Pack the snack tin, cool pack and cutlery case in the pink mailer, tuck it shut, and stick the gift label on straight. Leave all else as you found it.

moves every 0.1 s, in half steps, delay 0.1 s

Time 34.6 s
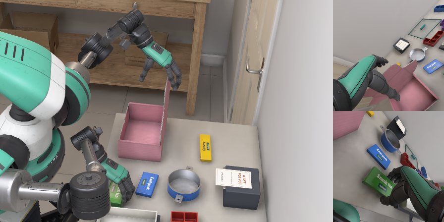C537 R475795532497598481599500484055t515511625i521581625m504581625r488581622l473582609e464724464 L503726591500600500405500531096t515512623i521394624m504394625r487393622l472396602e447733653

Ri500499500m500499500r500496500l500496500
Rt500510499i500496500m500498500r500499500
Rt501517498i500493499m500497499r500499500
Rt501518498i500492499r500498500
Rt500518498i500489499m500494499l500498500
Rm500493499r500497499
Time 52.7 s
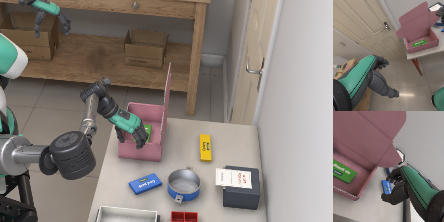C537 R483762562505600505599495490042t515518625i521575625m504575625r488576622l473577609e449709473 L409718647504600496403503475083t515503624i521403626m504406625r488405622l472404606e331726683

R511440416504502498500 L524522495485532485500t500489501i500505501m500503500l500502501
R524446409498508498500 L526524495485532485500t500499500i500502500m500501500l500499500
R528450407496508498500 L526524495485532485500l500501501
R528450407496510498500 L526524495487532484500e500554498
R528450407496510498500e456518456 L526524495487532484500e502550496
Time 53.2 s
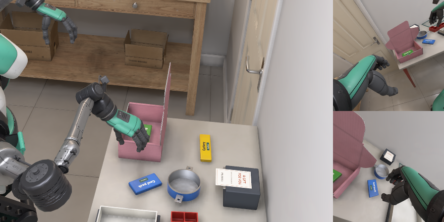C537 R487748539507599508599494487042t515518625i521575625m504575625r488576622l473577609e436715455 L415724645514597481401515503076t515498624i521408626m504407625r488406622l472404607e329739682

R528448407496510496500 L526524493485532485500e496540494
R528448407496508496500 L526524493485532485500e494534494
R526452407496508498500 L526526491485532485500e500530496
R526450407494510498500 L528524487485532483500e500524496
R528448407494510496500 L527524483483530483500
